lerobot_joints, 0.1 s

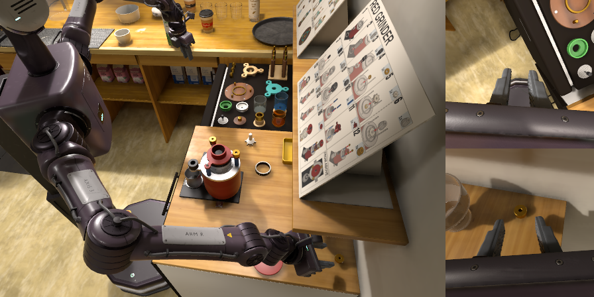R joints 93 72 -124 71 -12 -1 -75, 653 -575 64, 76 -12 -64, -15 -99 0, 42. L joints 143 59 -140 105 -77 14 -22, 489 369 197, 15 8 -99, 50 -87 1, 23. Torso joints 772. Base. Camera 356 -767 856, 14 64 -76, 95 -29 -7
{"right_j1.pos": 93.5, "right_j2.pos": 71.6, "right_j3.pos": -123.7, "right_j4.pos": 70.8, "right_j5.pos": -11.7, "right_j6.pos": -1.2, "right_j7.pos": -75.2, "right_grip.pos": 38, "left_j1.pos": 142.5, "left_j2.pos": 58.7, "left_j3.pos": -140.2, "left_j4.pos": 105.3, "left_j5.pos": -76.7, "left_j6.pos": 13.8, "left_j7.pos": -21.9, "left_grip.pos": 21, "t1.pos": 771.6, "forward.pos": 0.0, "left.pos": 0.0, "turn_left.pos": 0.0}

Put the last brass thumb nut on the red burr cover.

{"right_j1.pos": 88.3, "right_j2.pos": 66.8, "right_j3.pos": -123.4, "right_j4.pos": 62.6, "right_j5.pos": -6.0, "right_j6.pos": 3.9, "right_j7.pos": -74.2, "right_grip.pos": 38, "left_j1.pos": 142.6, "left_j2.pos": 58.8, "left_j3.pos": -140.2, "left_j4.pos": 105.4, "left_j5.pos": -76.8, "left_j6.pos": 13.8, "left_j7.pos": -21.9, "left_grip.pos": 21, "t1.pos": 771.5, "forward.pos": 0.0, "left.pos": 0.1, "turn_left.pos": 0.0}
